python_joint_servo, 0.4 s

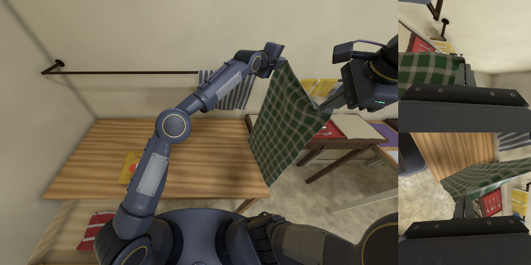R joints -108 26 -140 78 8 92 -108, 338 -346 1372, 35 -5 -94, 91 -22 35, 2. L joints -36 67 41 25 -39 30 79, 629 -335 1383, 56 -81 -18, 10 -15 98, 2. Torso joints 587. Base. Head 0 49. Camera 51 -2 1598, 66 0 -75, 0 -100 0
right.servo_j([-1.889, 0.448, -2.437, 1.364, 0.139, 1.607, -1.886])
right.gripper.move(0.002)
left.servo_j([-0.632, 1.175, 0.720, 0.434, -0.684, 0.521, 1.381])
left.gripper.move(0.002)
torso.move(0.587)
base.move(0.000, 0.000, 0.000)
head.move(0.000, 0.851)

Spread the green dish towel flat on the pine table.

right.servo_j([-1.887, 0.448, -2.434, 1.362, 0.136, 1.612, -1.885])
right.gripper.move(0.000)
left.servo_j([-0.632, 1.175, 0.716, 0.433, -0.687, 0.517, 1.386])
left.gripper.move(0.000)
head.move(-0.002, 0.851)
